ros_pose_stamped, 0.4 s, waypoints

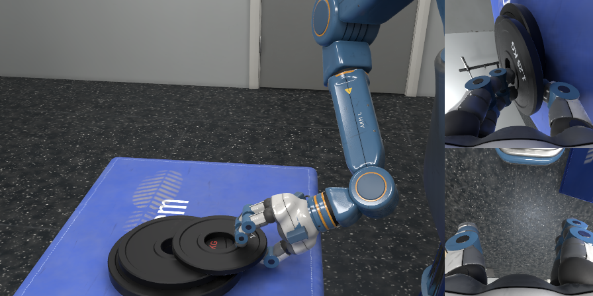R 447 -56 699, 0 0 -100, 0 100 0, 115, tips 0 -72 116, 15 70 117, -15 70 117. L 61 443 455, -9 89 -44, 4 -44 -90, 15, tips 0 25 116, 15 -14 116, -15 -12 114. Camera -691 357 973, 89 15 -42, 17 -99 -1
right_pose: {position: {x: 0.4473, y: -0.0556, z: 0.6987}, orientation: {x: 0.000, y: -1.000, z: 0.000, w: 0.000}}
right_gripper: {position: 0.1146}
right_thumb: {thumb_x: 0.0000, thumb_y: -0.0716, thumb_z: 0.1158}
right_index: {index_x: 0.0153, index_y: 0.0704, index_z: 0.1174}
right_middle: {middle_x: -0.0153, middle_y: 0.0704, middle_z: 0.1174}
left_pose: {position: {x: 0.0607, y: 0.4430, z: 0.4546}, orientation: {x: -0.849, y: -0.040, z: 0.027, w: 0.527}}
left_gripper: {position: 0.0154}
left_thumb: {thumb_x: 0.0000, thumb_y: 0.0247, thumb_z: 0.1157}
left_index: {index_x: 0.0150, index_y: -0.0143, index_z: 0.1162}
left_middle: {middle_x: -0.0155, middle_y: -0.0124, middle_z: 0.1143}

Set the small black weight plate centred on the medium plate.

right_pose: {position: {x: 0.4471, y: -0.0546, z: 0.6991}, orientation: {x: 0.000, y: -1.000, z: 0.000, w: 0.000}}
left_pose: {position: {x: 0.0624, y: 0.4332, z: 0.4526}, orientation: {x: -0.850, y: -0.042, z: 0.026, w: 0.524}}
left_gripper: {position: 0.0304}
left_thumb: {thumb_x: 0.0000, thumb_y: 0.0307, thumb_z: 0.1160}
left_index: {index_x: 0.0150, index_y: -0.0217, index_z: 0.1167}
left_middle: {middle_x: -0.0155, middle_y: -0.0215, middle_z: 0.1177}
